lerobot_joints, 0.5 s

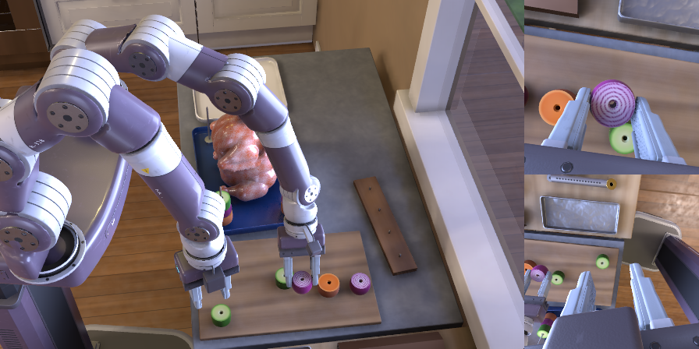R joints 3 2 36 118 0 24 60, 334 -204 1134, 0 0 -100, -89 -45 0, 40. L joints -15 70 23 66 62 23 55, 497 -10 893, 7 -37 -93, -99 -15 -1, 45. Torso joints 904. Base. Camera 465 -837 2195, -4 65 -76, 100 7 0
{"right_j1.pos": 3.0, "right_j2.pos": 1.7, "right_j3.pos": 35.8, "right_j4.pos": 118.3, "right_j5.pos": 0.2, "right_j6.pos": 23.8, "right_j7.pos": 60.1, "right_grip.pos": 43, "left_j1.pos": -15.2, "left_j2.pos": 69.7, "left_j3.pos": 22.8, "left_j4.pos": 66.4, "left_j5.pos": 62.0, "left_j6.pos": 22.8, "left_j7.pos": 55.4, "left_grip.pos": 48, "t1.pos": 903.9, "forward.pos": 0.0, "left.pos": 0.0, "turn_left.pos": 0.0}

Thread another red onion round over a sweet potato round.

{"right_j1.pos": 3.0, "right_j2.pos": 1.7, "right_j3.pos": 35.8, "right_j4.pos": 118.4, "right_j5.pos": 0.1, "right_j6.pos": 23.8, "right_j7.pos": 60.2, "right_grip.pos": 43, "left_j1.pos": 0.7, "left_j2.pos": 62.2, "left_j3.pos": 20.2, "left_j4.pos": 73.3, "left_j5.pos": 51.5, "left_j6.pos": 27.2, "left_j7.pos": 58.0, "left_grip.pos": 46, "t1.pos": 903.9, "forward.pos": 0.0, "left.pos": -0.2, "turn_left.pos": 0.0}
